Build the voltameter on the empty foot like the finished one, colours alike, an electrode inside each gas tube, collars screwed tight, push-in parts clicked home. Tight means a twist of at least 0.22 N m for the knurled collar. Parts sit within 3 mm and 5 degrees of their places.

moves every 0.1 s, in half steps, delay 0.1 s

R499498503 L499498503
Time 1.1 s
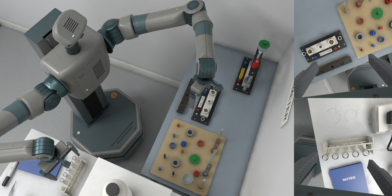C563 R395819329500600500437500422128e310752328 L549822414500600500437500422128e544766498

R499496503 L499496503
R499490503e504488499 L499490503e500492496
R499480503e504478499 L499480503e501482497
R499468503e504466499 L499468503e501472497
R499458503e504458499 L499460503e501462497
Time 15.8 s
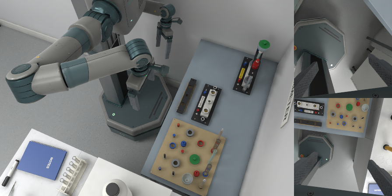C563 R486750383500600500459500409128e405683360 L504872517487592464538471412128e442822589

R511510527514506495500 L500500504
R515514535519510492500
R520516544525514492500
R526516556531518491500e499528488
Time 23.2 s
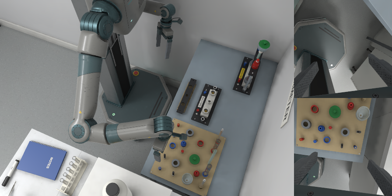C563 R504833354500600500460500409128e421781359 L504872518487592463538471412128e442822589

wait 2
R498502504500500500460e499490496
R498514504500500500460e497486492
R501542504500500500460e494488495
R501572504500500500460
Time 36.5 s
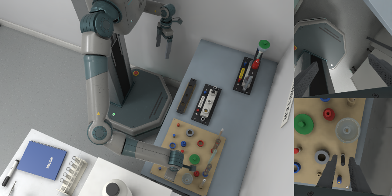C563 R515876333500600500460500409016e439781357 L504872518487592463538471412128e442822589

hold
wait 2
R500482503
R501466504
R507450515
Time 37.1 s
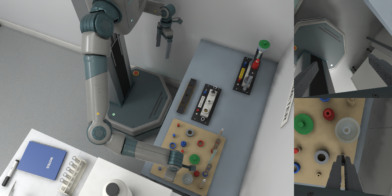C563 R515875333500600500460500409008e438781357 L504872518487592463538471412128e442822589

R514446532e500478487
R531448560
R546454586
R554462607
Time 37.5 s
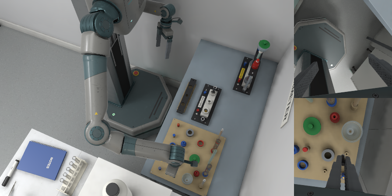C563 R518867337501600499459500409008e437778355 L504872518487592464538471412128e442822589

R560466615
R561472619
R560476618
R560480618
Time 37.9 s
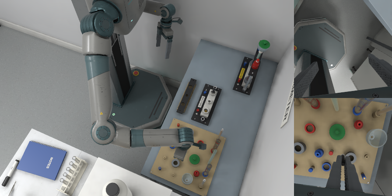C563 R528861355500600499460500409008e444781357 L504872518487592464538471412128e442822589

R563482618
R561484619
R563486618
R561488619
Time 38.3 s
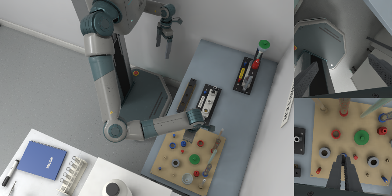C563 R539858375500600500460500409008e455787362 L504872518487592464538471412128e442822589

R561490619
R563490618e584526551
R563492618
R563496618
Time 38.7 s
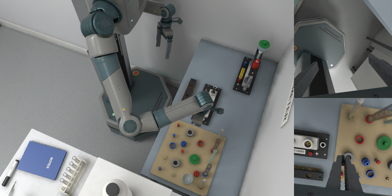C563 R550857395500600500460500409008e469793370 L504872518487592463538471412128e442822589

R559500613
R548508596499498498500
R536514573
R520524543
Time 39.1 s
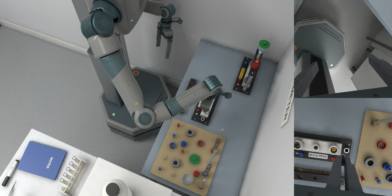C563 R561857414500600499460499408008e483797381 L504872518487592463538471412128e442822589

R509530518
R499524506502500499500
R498512501
hold
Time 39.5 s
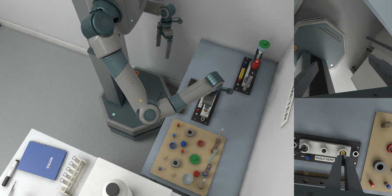C563 R563862420500600499460499408008e486799385 L504872518487592463538471412128e442822589

hold
hold
R497510500
R496520501
R496528501
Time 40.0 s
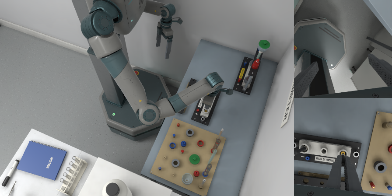C563 R564863420501600500460500408008e486800385 L504872518487592463538471412128e442822589

R498526501
R498528501
R500530503
R498532501
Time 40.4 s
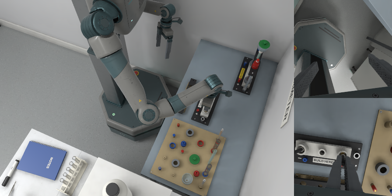C563 R563867419501600500460500408008e485801386 L504872518487592463538471412128e442822589

R498528501
hold
hold
R497520500
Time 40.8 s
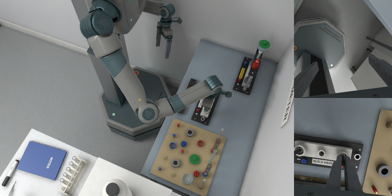C563 R564869420501600500460500408008e485802387 L503872518487592463538470412128e442822589

R497510500
R496502501
R496494501
R497492502
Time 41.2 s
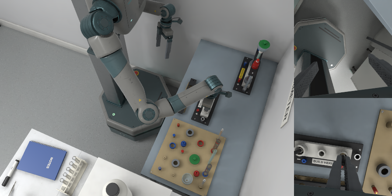C563 R564869419501600500460500408008e485802387 L504872518487592463538471412128e442822589

hold
hold
R498492501500500500518
hold
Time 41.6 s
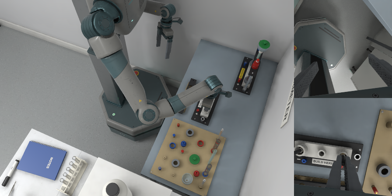C563 R564869420501600500460500408008e485802387 L504872518487592463538471412128e442822589

hold
hold
R498496501
R498482501
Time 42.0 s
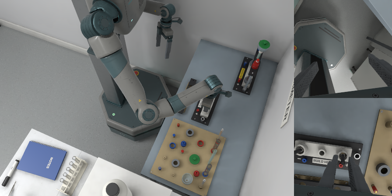C563 R563868419501600500460500408026e485802387 L504872518487592463538471412128e442822589

R497466500
R494452495
R486446485e498476474
R464454460
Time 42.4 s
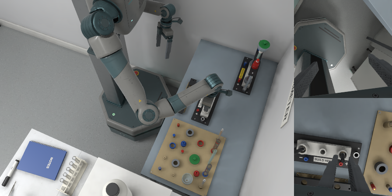C563 R563864419501600500460500408026e485800386 L504872518487592463538471412128e442822589

R443466432498500501508
R426480413
R418490402
R414498397501500502500
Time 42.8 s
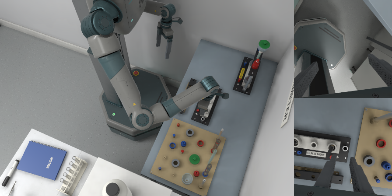C563 R555857410501600499460499408034e477796377 L504872518487592463538471412128e442822589

R415502396
R414508397
R415510399
R414512397
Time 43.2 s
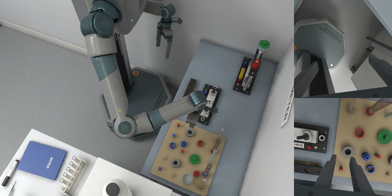C563 R541858392501600500460500408034e460792366 L504872518487592463538471412128e442822589

R414514397
R414516397
R415518399
R415520399e420448471
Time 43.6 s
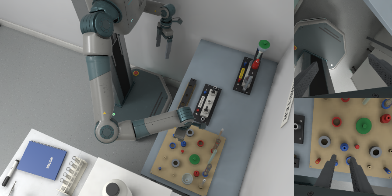C563 R526861374500600500460500408034e443785359 L504872518487592463538471412128e442822589

R415524399
R418526399
R418532402500502500500
R424538407
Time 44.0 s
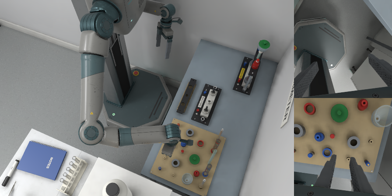C563 R511865356500600500460500408034e429776355 L504872518487592463538471412128e442822589

R432542418
R452544444498500501500
R473538471
R490524490
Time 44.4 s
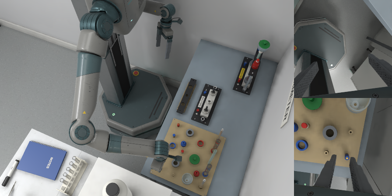C563 R499873342500600500459500409034e422772354 L504872518487592463538471412128e442822589

R496510498
R498502501
hold
hold
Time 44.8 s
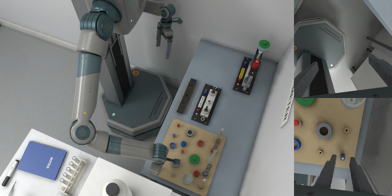C563 R498876340500600500460500408034e422774355 L504872518487592463538471412128e442822589

R500514503
R501528504
R501540504
R500538503
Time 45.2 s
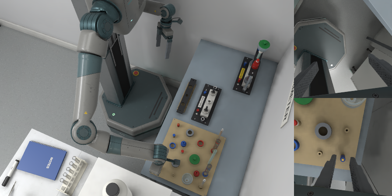C563 R498879340500600500460500409034e423775355 L504872518487592463538471412128e442822589

R498526501
hold
hold
hold
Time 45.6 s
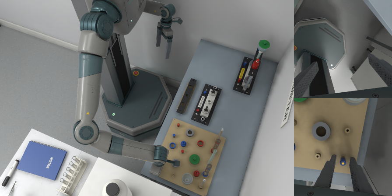C563 R498884340500600500460500409034e424778357 L504872518487592463538471412128e442822589

R500498503499500498466
hold
hold
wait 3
R498480501
